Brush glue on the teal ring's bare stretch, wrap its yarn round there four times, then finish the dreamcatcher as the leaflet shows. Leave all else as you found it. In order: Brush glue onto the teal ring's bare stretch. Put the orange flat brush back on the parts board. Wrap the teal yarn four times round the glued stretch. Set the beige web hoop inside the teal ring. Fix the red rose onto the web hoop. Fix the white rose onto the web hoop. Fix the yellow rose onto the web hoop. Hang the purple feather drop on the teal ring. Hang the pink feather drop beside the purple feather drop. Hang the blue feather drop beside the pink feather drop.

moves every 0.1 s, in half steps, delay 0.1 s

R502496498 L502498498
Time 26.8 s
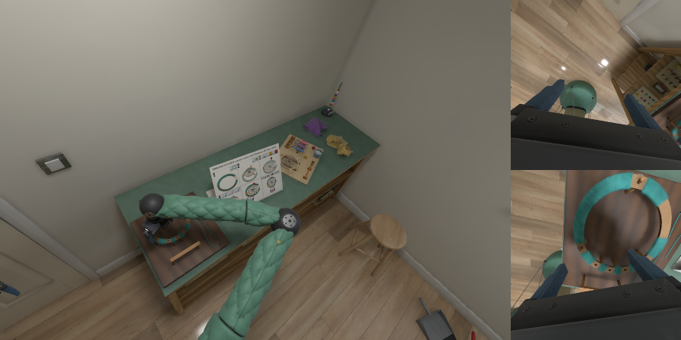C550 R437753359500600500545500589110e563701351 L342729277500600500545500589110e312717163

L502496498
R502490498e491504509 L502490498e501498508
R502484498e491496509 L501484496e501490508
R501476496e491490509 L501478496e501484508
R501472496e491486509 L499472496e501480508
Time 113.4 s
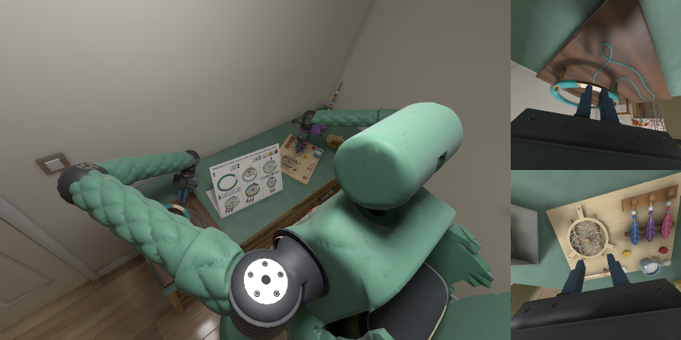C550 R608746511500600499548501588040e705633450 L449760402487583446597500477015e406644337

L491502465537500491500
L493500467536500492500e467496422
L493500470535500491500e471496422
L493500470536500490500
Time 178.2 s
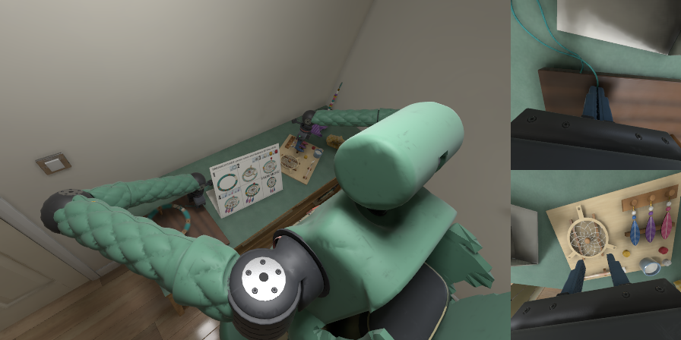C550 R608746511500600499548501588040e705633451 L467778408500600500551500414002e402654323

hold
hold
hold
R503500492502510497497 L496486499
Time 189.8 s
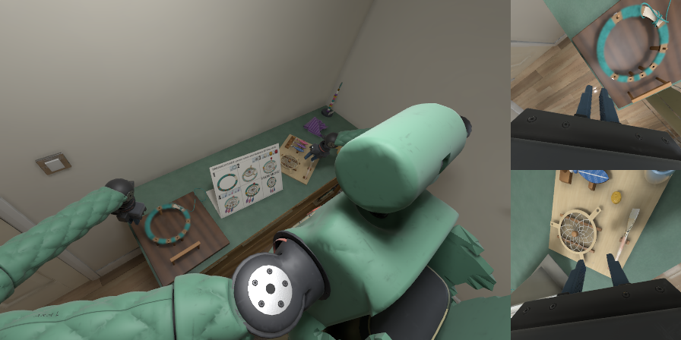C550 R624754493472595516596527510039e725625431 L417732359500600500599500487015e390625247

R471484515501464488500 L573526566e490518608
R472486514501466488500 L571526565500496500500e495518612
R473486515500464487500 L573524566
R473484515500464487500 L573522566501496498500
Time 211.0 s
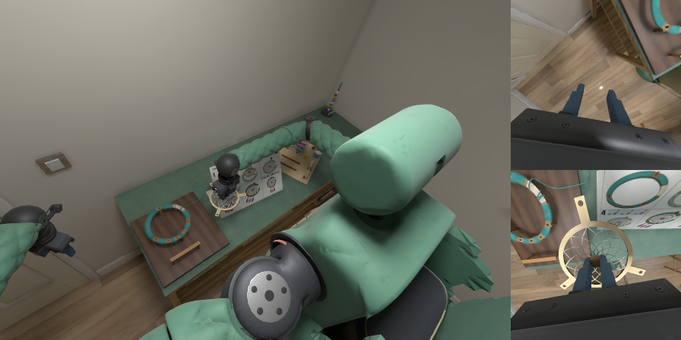C550 R498724389501600500571500570016e596677468 L375717320500600500598500481042e407624202

R403534468
R405534470499504502500e406518458
R402534470499506502500
R402532470500506503500
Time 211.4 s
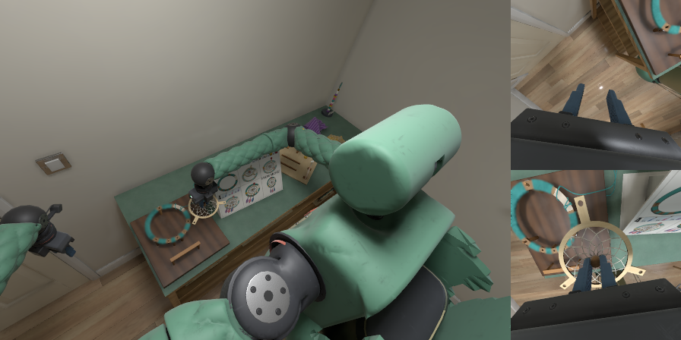C550 R477731382501600500574500568016e576682460 L375717320500600500598500481042e407624202

R402532470502504501500
R405532472502504501500
R414532474500504503500e420510446
R429530478500504503500e435508453
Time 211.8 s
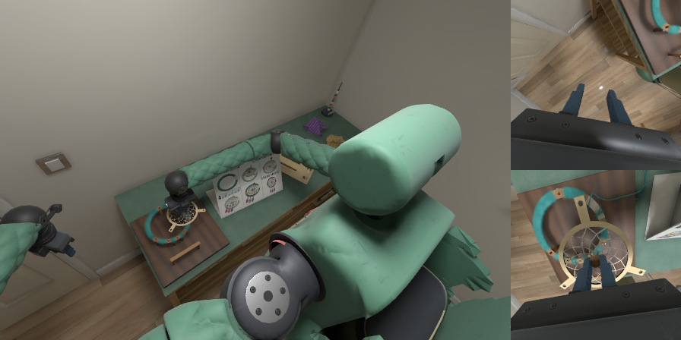C550 R454739375501600500576499565016e557686448 L375717320500600500598500481042e407624202

R450528487500504503500e452510461
R469528491
R488530496
R498532499
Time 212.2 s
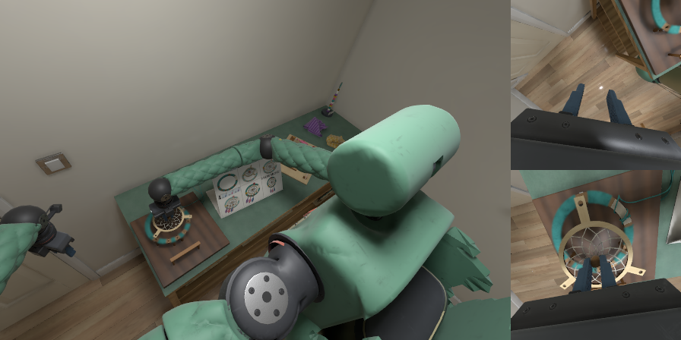C550 R442746372500600500578500563016e548688441 L375717320500600500598500481042e407624202

R503524502
R503512500
R503506500
hold
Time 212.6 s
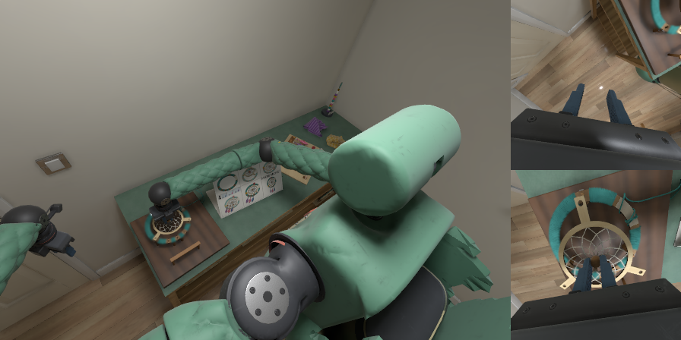C550 R441752371500600500578500563016e548691439 L375717320500600500598500481042e407624202

hold
hold
hold
hold
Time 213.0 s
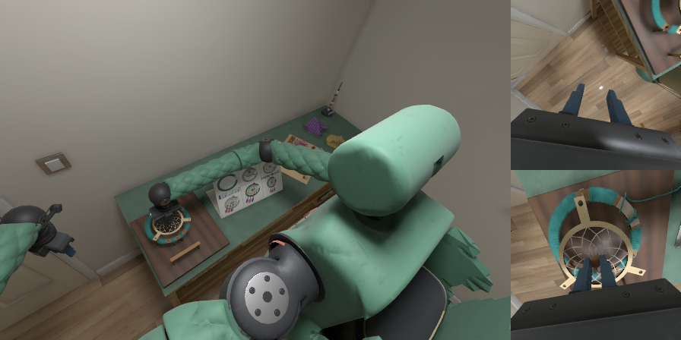C550 R441752371500600500578500563016e549691439 L375717320500600500598500481042e407624202

hold
R504496501
hold
hold
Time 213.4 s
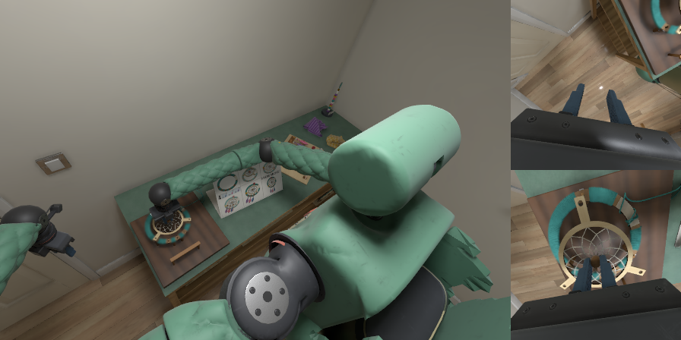C550 R441752372500600500578500563016e549691439 L375717320500600500598500481042e407624202

hold
R497512508
R493526515
R493528515
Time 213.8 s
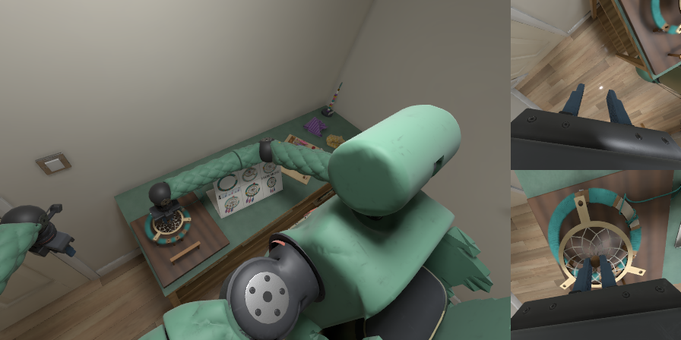C550 R441754372500600500578500563016e549691439 L375717320500600500598500481042e407624202

R496526512
R500522507e489504489
R500518503e489502489
R502516501
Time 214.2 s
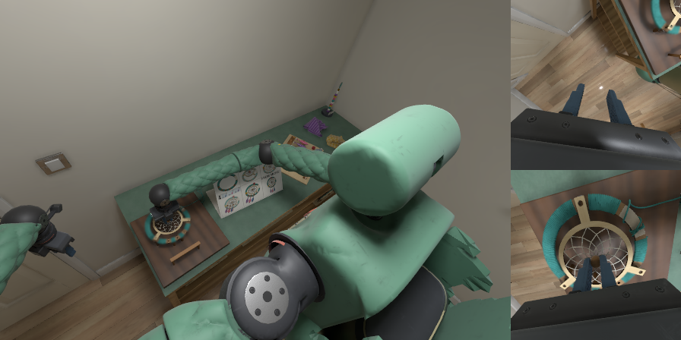C550 R439760375500600500578500563016e549693438 L375717320500600500598500481042e407624202

R503524500500502500500
R503524500
hold
hold
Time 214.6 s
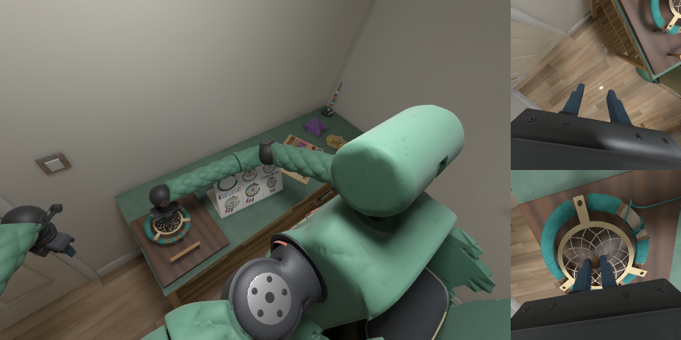C550 R439761375500600500578500562016e549693438 L375716320500600500598500481042e407624203

hold
R503510500
R503502500
R500496500
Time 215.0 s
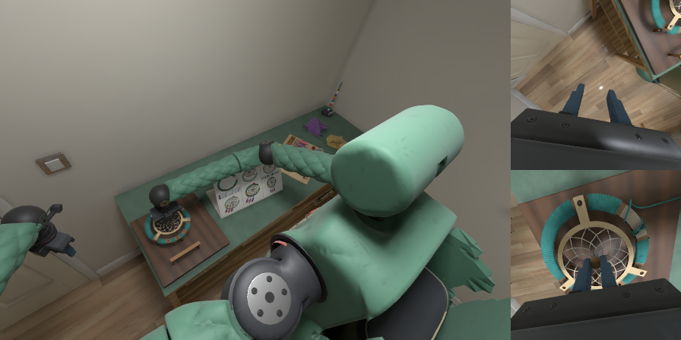C550 R439761375500600500578500562016e549693438 L375717320500600500598500481042e407624203

R499494502
R500490500
hold
hold
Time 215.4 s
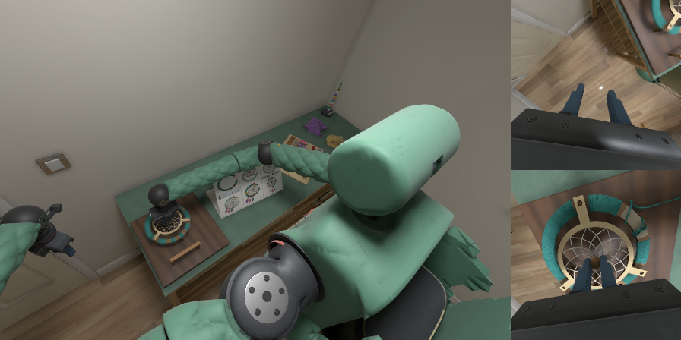C550 R439761375501600499579500562016e549693437 L375717320500600500598500481042e407624202

hold
hold
R503500500
R504504498
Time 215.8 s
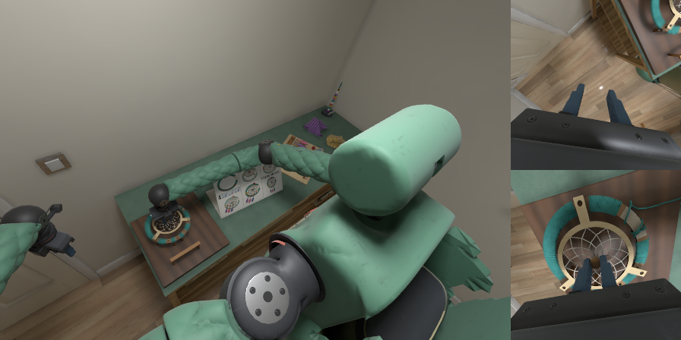C550 R439760375500600500578500562016e549693438 L375717320500600500598500481042e407624202

R504506498
R504504498
hold
R503498500
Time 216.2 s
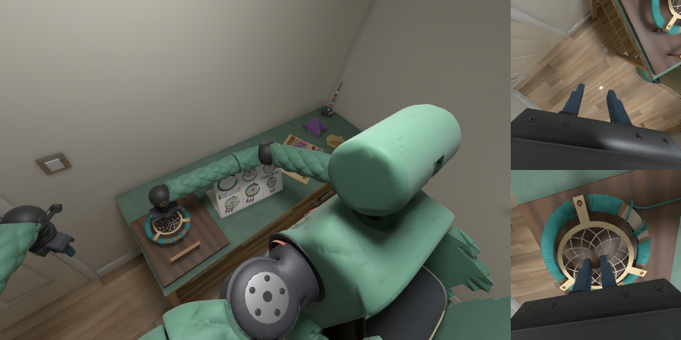C550 R439762375500600500578500562016e549694437 L375717320500600500598500481042e407624202

hold
hold
R503502500
R503508500
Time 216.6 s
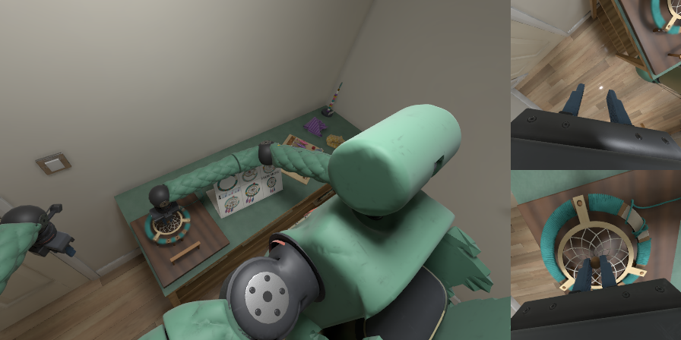C550 R439762375500600500578500562016e549694437 L375717320500600500598500481042e407624202

R503510500
R503508500
hold
hold
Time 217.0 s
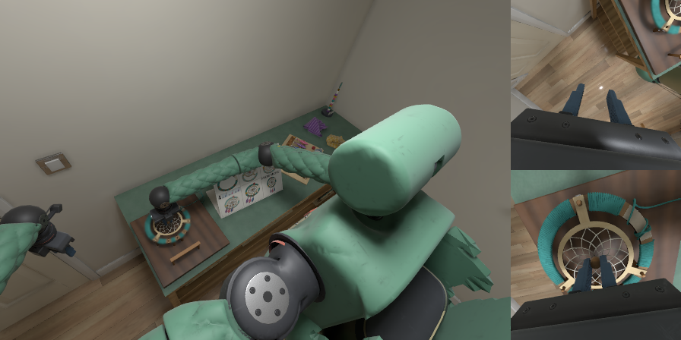C550 R439764375500600500578500562016e549695437 L375717320500600500598500481042e407624202

R503500500500500500522
hold
hold
hold
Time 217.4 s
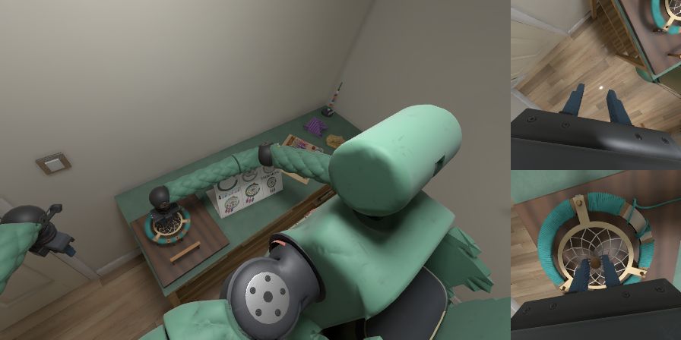C550 R439764375500600500578500562035e549695437 L375717320500600500598500481042e407624202

hold
hold
R506464499e489484504
R513432503e494470518
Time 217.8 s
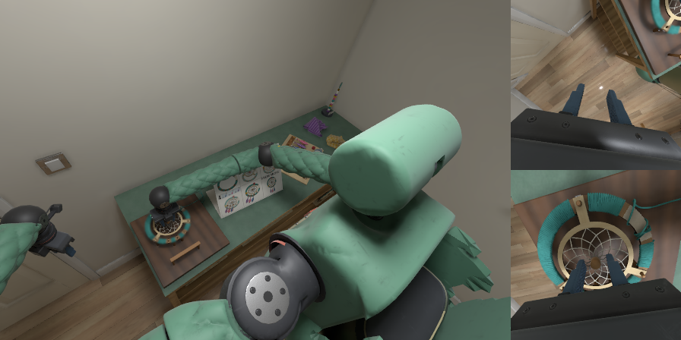C550 R439764375500600500578500562038e549695437 L375717320500600500598500481042e407624202

R543428516
R579442528
R599456536
R602464538e575488550
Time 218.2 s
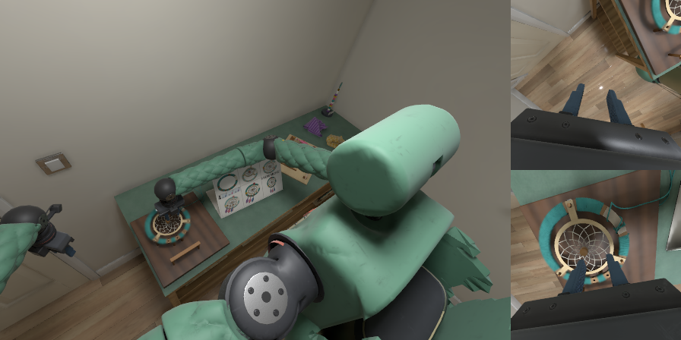C550 R447751378500600500578500562038e556690445 L375717320500600500598500481042e407624202

R604468539e576484549
R603468539e580484547
R602470538e584484542
R600470537e586484539
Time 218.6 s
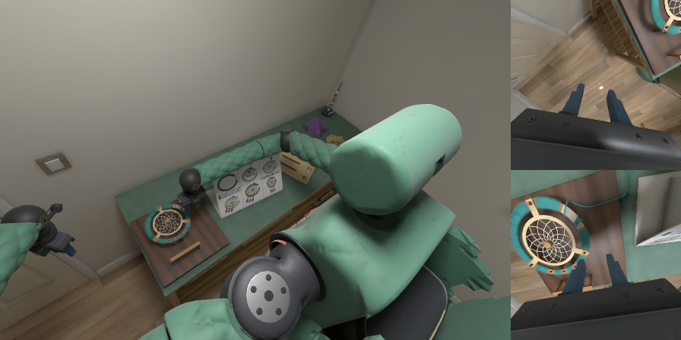C550 R469744387500600500578500562038e575687457 L375717320500600500598500481042e407624202

R602468538e588480537
R601470540e590478534
R604472545e597474532
R601476542e596474526
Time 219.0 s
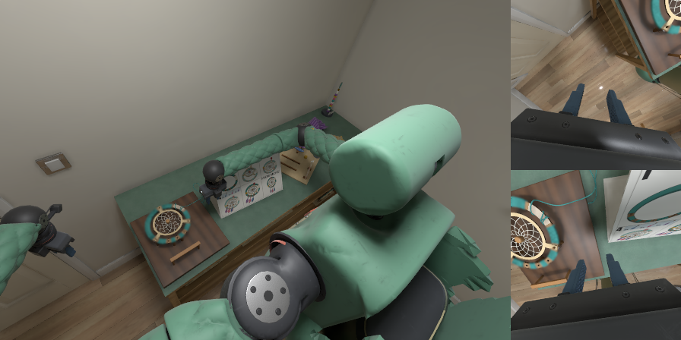C550 R490738396500600500578500562038e596682465 L375717320500600500598500481042e407624202

R600476547e601472522
R597478547e601468517
R597482552e607466512
R597484554e612462508
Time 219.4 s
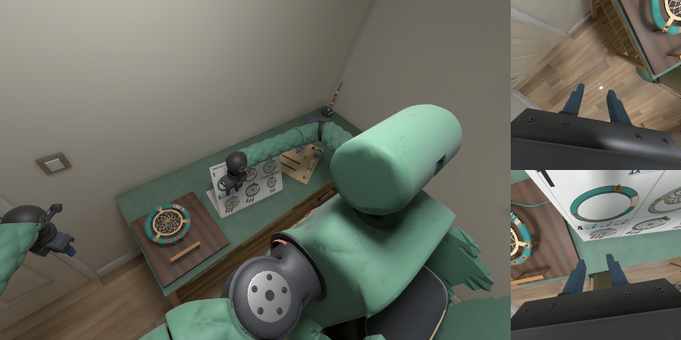C550 R512733406500600500578500562038e620675471 L375717320500600500598500481042e407624202

R597488557e614462502
R594490558e611460497
R595492560e611458490
R591494562e608456485
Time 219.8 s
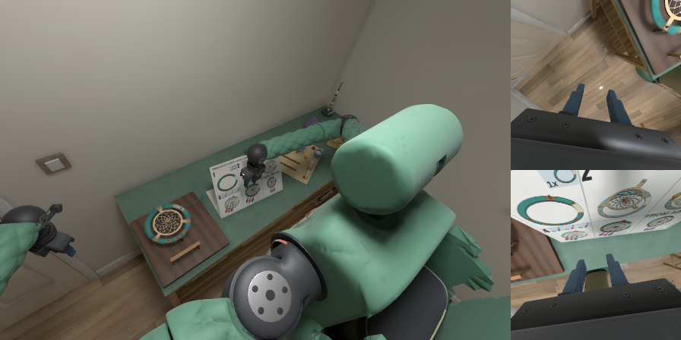C550 R532730418500600500578500562038e647666471 L375717320500600500598500481042e407624202

R590496564
R590498567
R590500570
R589502568
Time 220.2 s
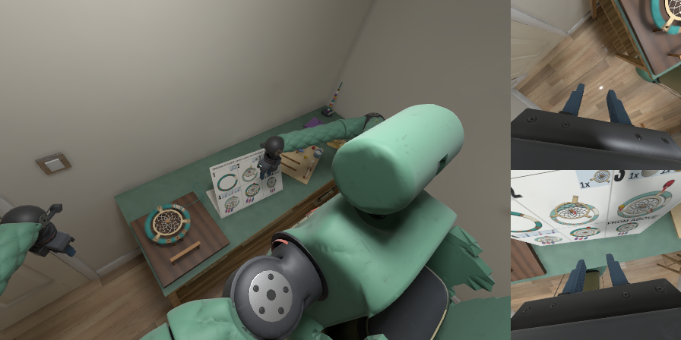C550 R552730432500600500578500562038e672656466 L375717320500600500598500481042e407624202

R589500568
R588500570e579452463
R589502571e572452462
R586502569e565458462
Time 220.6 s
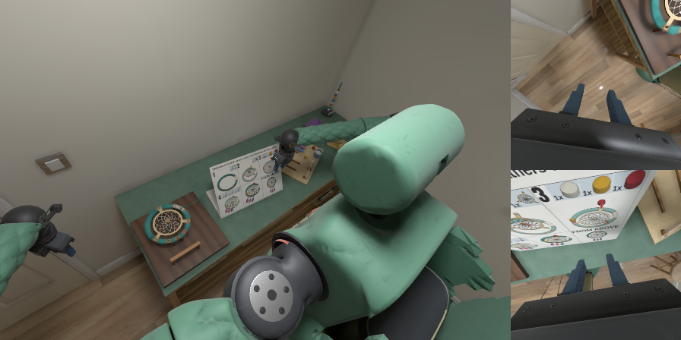C550 R571730448500600500578500562038e693646457 L375717320500600500598500481042e407624202

R586504572
R583506572
R581510575
R580510577
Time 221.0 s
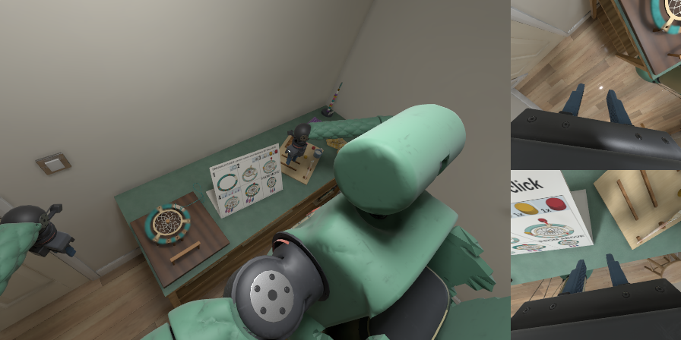C550 R589732463500600500578500562038e708637447 L375717320500600500598500481042e407624203

R580514579
R577516580
R573518579
R570520579
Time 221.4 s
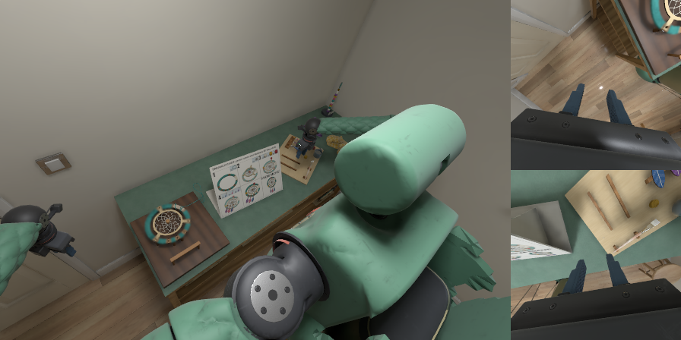C550 R606735481500600499578500562038e716631441 L375717320500600500598500481042e407624203

R569524584
R567526584
R562528583
R559530584
